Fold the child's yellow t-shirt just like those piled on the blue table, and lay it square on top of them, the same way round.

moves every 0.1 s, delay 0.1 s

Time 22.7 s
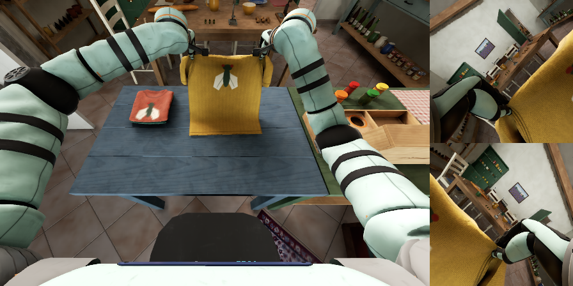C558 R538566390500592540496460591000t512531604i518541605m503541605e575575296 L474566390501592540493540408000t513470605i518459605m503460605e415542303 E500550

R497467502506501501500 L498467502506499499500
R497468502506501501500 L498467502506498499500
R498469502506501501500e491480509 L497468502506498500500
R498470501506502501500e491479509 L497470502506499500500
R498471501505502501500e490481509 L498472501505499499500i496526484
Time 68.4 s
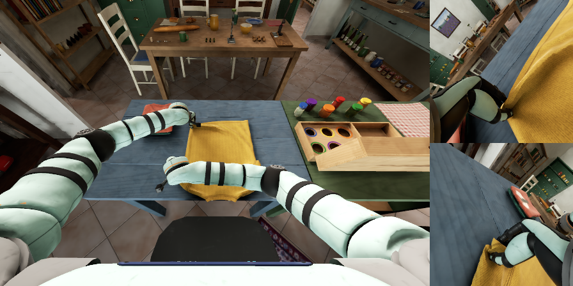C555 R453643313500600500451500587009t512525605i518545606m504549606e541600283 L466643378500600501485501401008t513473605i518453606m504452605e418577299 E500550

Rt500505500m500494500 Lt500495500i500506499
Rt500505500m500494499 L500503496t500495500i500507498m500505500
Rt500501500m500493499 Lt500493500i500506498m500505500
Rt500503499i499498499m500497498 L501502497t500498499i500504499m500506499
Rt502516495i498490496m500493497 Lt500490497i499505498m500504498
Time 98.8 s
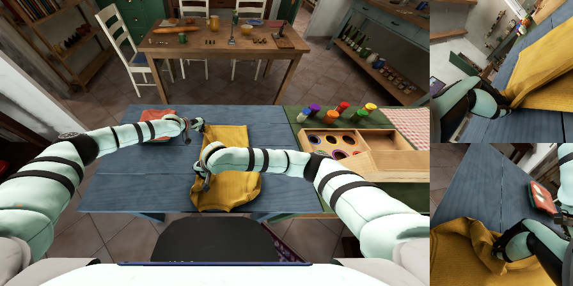C555 R485636303521597485422526557000t513532605i518545606m503544606e570592290 L480641368522595521432531434000t512469606i518459605m503459605e408576295 E500550

Rt500507499m500494499 Lt503475489i498516492m501506496
Ri499497499m500498499 Lt505463479i496525485m501510493
Rt502519492i498489495m501493496 Lt506461476i496527483m501511494
Rt504532483i497480489m501489493 Lm501509495
Rt506539475i496475485m502485491 Lt508467478i495523485
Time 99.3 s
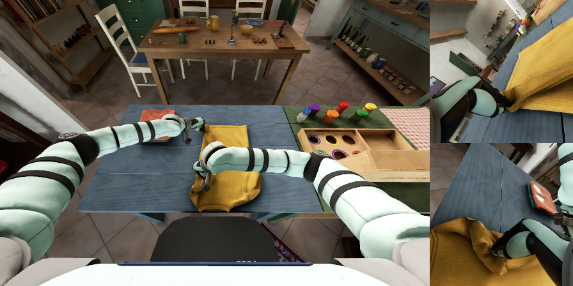C555 R485636303521597485422526557000t513535605i518539605m503542606e570592290 L480641368522595521432530434000t510462604i518463604m504462603e408576296 E500550

hold
Lt508471480
R502499498 Li497517488
Rt507537477
Lt507475483
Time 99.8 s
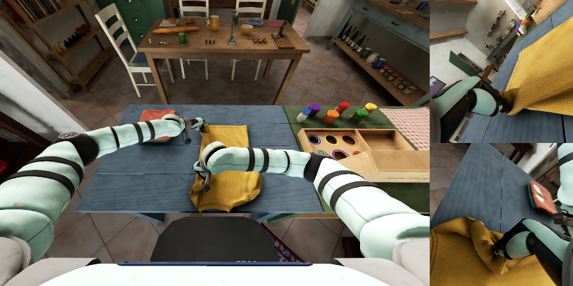C555 R485636302521597485422526557000t511538604i518536603m502542606e570592290 L480641368522595521432531434000t511454600i517469601m502459605e408576295 E500550

hold
Rm503484491
hold
Lt507477484
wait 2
R501498499501500501500 L502497495
R501496499 L501495495499500501500
R501494498501500502500 L501494494498501502500
R501493498502500503500 L501494494
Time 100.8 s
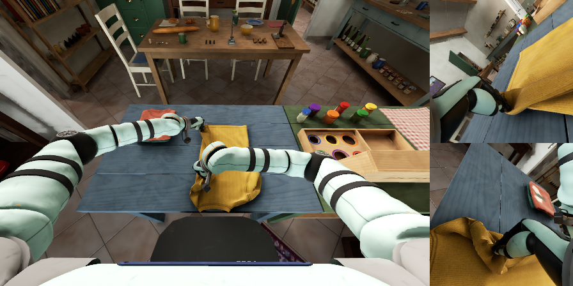C555 R485635302519597486421524557000t511538604i518536603m502542606e571592290 L480640368521596520431529434000t511452599i517469601m502459605e408573297 E500550

R502493499502500503500 L501493495498501501500
R502493499502500503500 L501493494497501502500
R501493499502500502500 L501493494498501502500
R501495498502500502500 L501494493499501502500m502513492
R501497498
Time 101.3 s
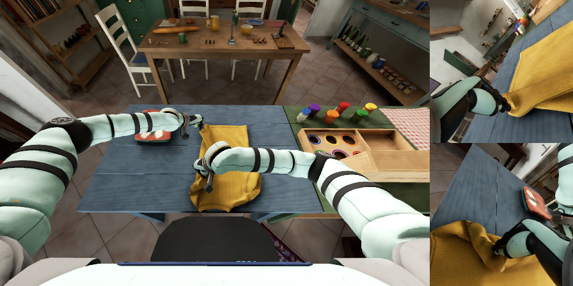C555 R485631302514598490420518558000t511538604i518536603m502542606e573592289 L478637369518597517429525434000t511452599i517468601m503459605e408566300 E500550

Lt506481488i498512492m502511493
R501499499 L504498492t506480486
hold
Lt505483490i499510493m501510494
Lt504488494i500507495m501508495
Lt502494499i500503497m500506497
R501497499 L503497492t501502503i502498499m500503498
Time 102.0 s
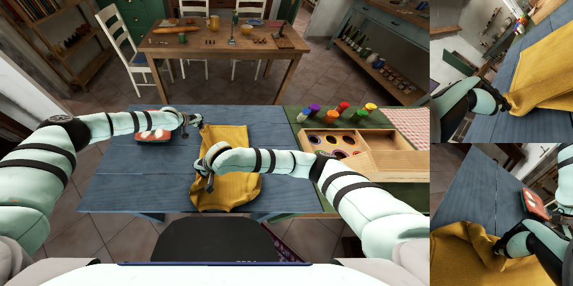C555 R485631303514598490420517558000t511538604i518536603m502542606e573592289 L478637369518597517429525434000t511452600i517467601m503459605e408565300 E500550

R500494498501500501500 L502495493499500501500t502511505i503492501m501500500
R498492498501500502500 L500493494499500502500t501511504
R498491498502500503500 L498491495499500503500t499512504i502493501m501500500
R497490498502500503500 L497491496499501504500t499508503i502497501m501501500
R496490497502500503500 L497491496499501504500e505484506
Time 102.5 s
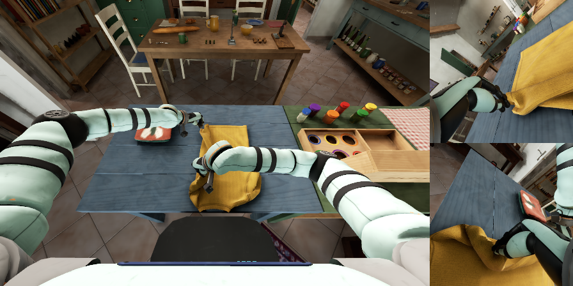C555 R484628302511599492420513558000t511538604i518536603m502542606e573591290 L476634370515598515428521434000t512453602i519462600m502458606e408560301 E500550

R495490497502500503500 L497492497499501503500t498510503i502496502e504490504
R494491497502500503500 L496494498500502503500t497511503i502496502m500501499e501499501
R493492498502500503500 L495495499501502503500
R492493498503500503500 L495496499500502503500t497510503
R492494498503500503500 L495497499500502503500t497507502i502498501m501502499
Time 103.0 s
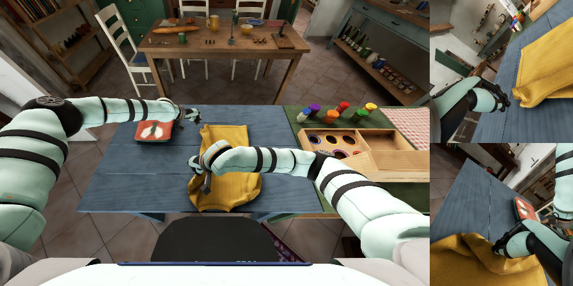C555 R480623302506600495419507558000t511538604i518536603m502542606e571591290 L472631372511598515425518436000t512454602i520462601m502458606e409555302 E500550

R492495497502500503500 L496497500501502503500
R493496497502500503500 L496498500501503502500
R494498498502500503500 L497498499500503501500i502498501
R496498498 L498498498t496507502
Lm500501499
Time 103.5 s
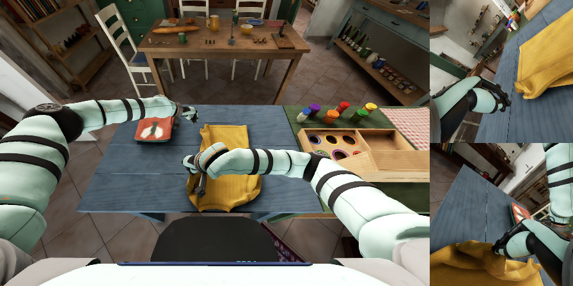C555 R475621302501600500419501559000t511538604i518536603m502542606e569592290 L469631374508599514421515440000t512454602i521461601m503458606e407559301 E500550

L502498497
hold
R501500499
hold
L503498496500501501500t496508502m500500499
L505500495498503503500t496515504i501495501m499493500
L508501493496505504500t496521505i501484502m499487501
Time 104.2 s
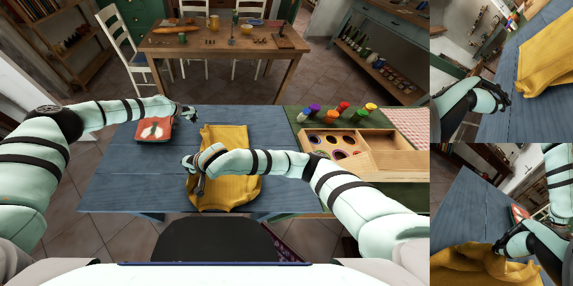C555 R475621302500600500419500559000t511538604i518536603m502542606e568593290 L469631374507599513420513441000t512455602i521460601m503458605e408560301 E500550

L509502492495505503500t496521504i501482501m499485501
L509504492495506504500t499516502i500486501m501489500
L509505492495506504500t501508500i499494501
L508505492496506503500t502504499i498498501
L508505492497506502500i498500501
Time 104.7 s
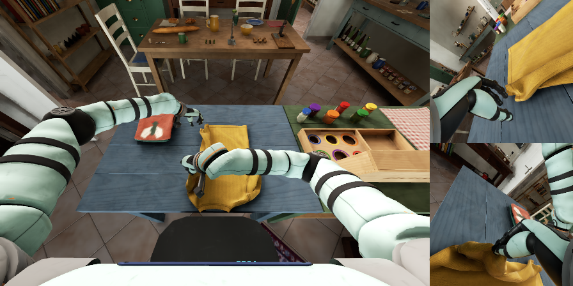C555 R475621302500600500419500559000t511538604i518536603m502542606e568593290 L472634371501600503414503450024t509479607i522442603m503442606e414563303 E500550

L508506493498505502500i498500501
L506507494499504501500t501500499i498500501
L506508494500503500500
L504507495501502501500t501500500
L504506495501502501500t501500500i499500500
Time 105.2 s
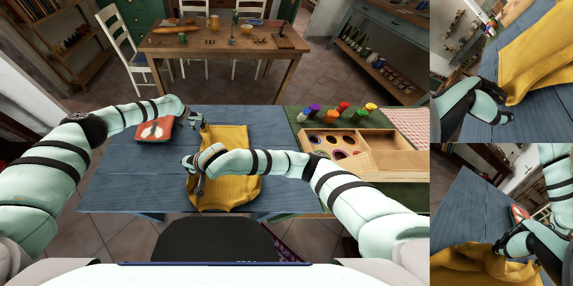C555 R475621302500600500419500559000t511538604i518536603m502542606e568593290 L475639369500600500410500457025t511479605i519442605m503442606e418567303 E500550

L503505496
L502503497500501500500t501500499
hold
hold
L501498497
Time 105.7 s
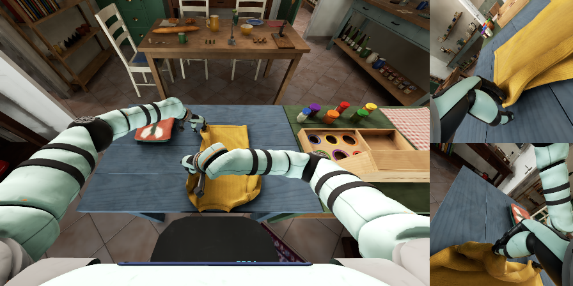C555 R475621302500600500419500559000t511538604i518536603m502542606e568593290 L476642368500600501409500459025t512479604i518442605m503442606e419569302 E500550

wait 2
L501498495500501500500
L501498494500502500500
L500499493500503500500i499501501
L500499493500503500500
hold
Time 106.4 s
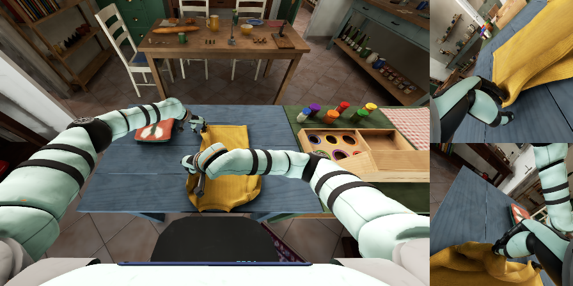C555 R475621302500600500419500559000t511538604i518536603m502542606e568593290 L476642367500600500408500462025t512479604i518442605m503442606e418570302 E500550

hold
L501498497
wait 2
L501499497
L501500497
L501501497
L501501497
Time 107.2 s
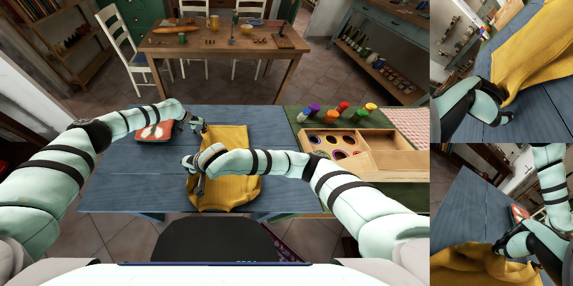C555 R475621302500600500419500559000t511538604i518536603m502542606e568593290 L476643366500600500407500463025t512479604i517442606m503442605e418570302 E500550

L501502497
Li501499499
Lm501500500
hold
hold
Li500499501m500499500
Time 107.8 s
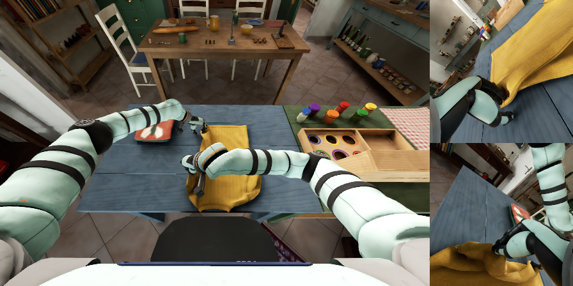C555 R475621302500600500419500559000t511538604i518536603m502542606e568593290 L476643367501600501407501463024t512479604i518442605m504443605e418571302 E500550

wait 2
Lt501495500i500503500m500504500
Li500504500
L501501497
Lt500496500i500504500m500504500
Lt500497500i500504500
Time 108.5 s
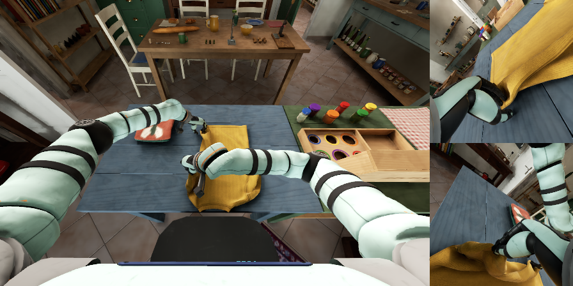C555 R475621302500600500419500559000t511538604i518536603m502542606e568593290 L476643367501600500407501463016t513474604i518446605m504447605e418571302 E500550

Lt500497500i500504500m500504500
Lt500496500i500504500m500504500
Lt500496500i500504500
Lt500496500i500504500m500504500
Lt500496500i500504500m500504501
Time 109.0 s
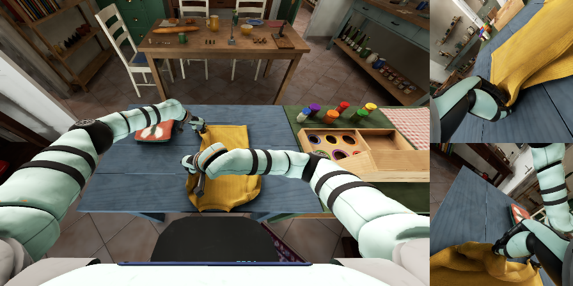C555 R475621302500600500419500559000t511538604i518536603m502542606e568593290 L476643367501600500407501463006t513469604i518451605m504452605e419571302 E500550

Lt500496500i500505500
Lt500496500i500505500m500504500
Lt500495500i500505500m500505500
L500502497t500494500i500506499m500505500
Lt500493499i500507498m500505500
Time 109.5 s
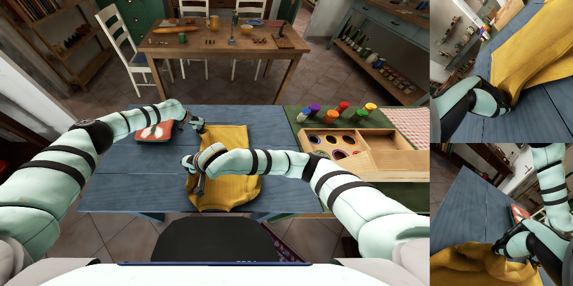C555 R475621302500600500419500559000t511538604i518536603m502542606e568593290 L476643367500600500407501463000t513466605i518455606m504458605e419571302 E500550

Lt500493498i499505498m500501499
Lt501485495i499510496m500504498
Lt502477491i498514494m500506497
Lt503477490i498515493m500507497
Lt504477490i497515493m501507497
hold
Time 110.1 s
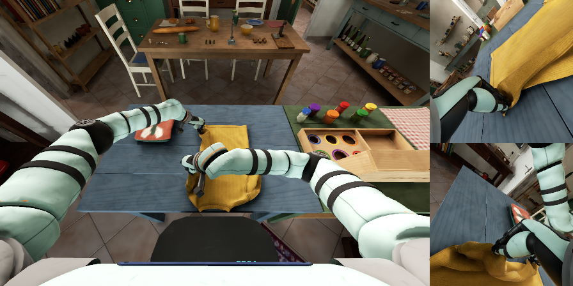C555 R475621302500600500419500559000t511538604i518536603m502542606e568593290 L476643367500600500407500463000t511460604i518460605m502462604e419571302 E500550

L501501498
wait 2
L501502497
hold
L501501498
hold
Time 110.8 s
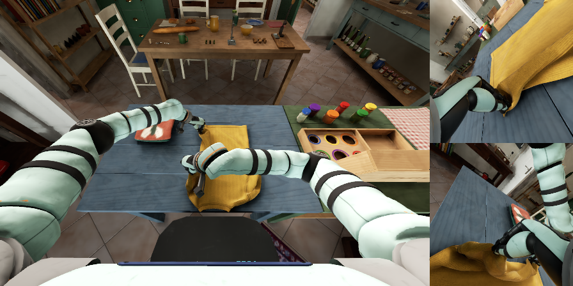C555 R475621302500600500419500559000t511538604i518536603m502542606e568593290 L477643367500600500407500463000t511460604i518461605m503462604e419571302 E500550

hold
L502501497
hold
hold
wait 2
L500498498
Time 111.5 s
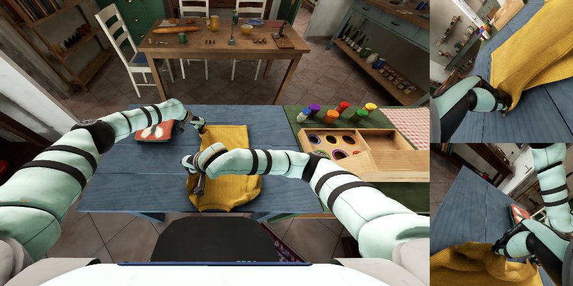C555 R475621302500600500419500559000t511538604i518536603m502542606e568593290 L477643367500600500407500463000t511460604i518461604m503462604e420571302 E500550

L499496498
L499494499501499500500
L498491499502499500500
L498489498502499500500
L498489498
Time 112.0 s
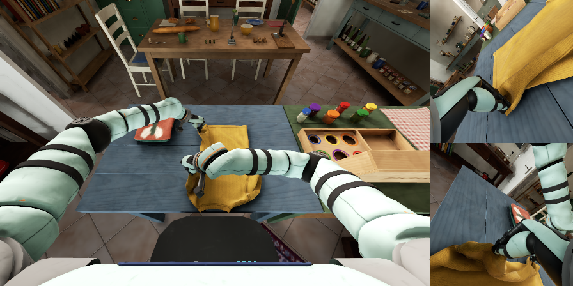C555 R475621302500600500419500559000t511538604i518536603m502542606e568593290 L476641367500600502407501462000t511459604i518461605m503462605e418570302 E500550

L498491498501499500500
L499493499
L500495499t502502501i500498501m501496501
Lt502504501
Lt502503500
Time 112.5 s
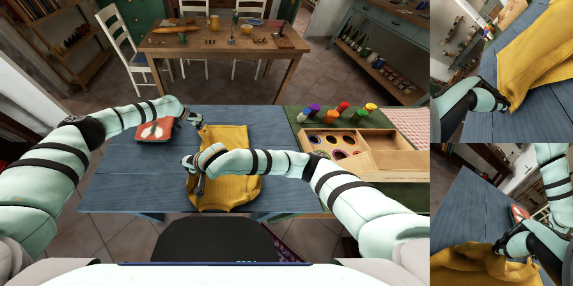C555 R475621302500600500419500559000t511538604i518536603m502542606e568593290 L475638368501600503408502461000t511460605i518458606m503460605e415567302 E500550

Lm500499500
Lt501503500i500501500m499499500
Lt501501499
hold
hold
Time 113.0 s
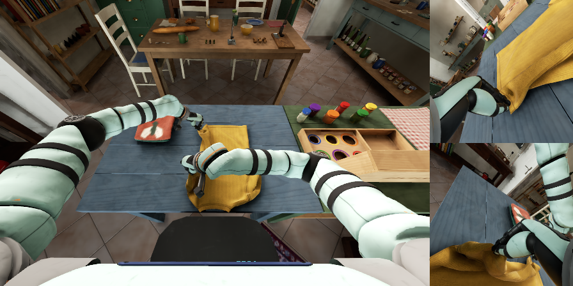C555 R475621302500600500419500559000t511538604i518536603m502542606e568593290 L475638368501600503408502461000t511462604i518458606m503460605e415567302 E500550

Lt501499500i500501500
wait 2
Lt500500499
hold
Li500501500
hold
L502499497
L503501496500500501500
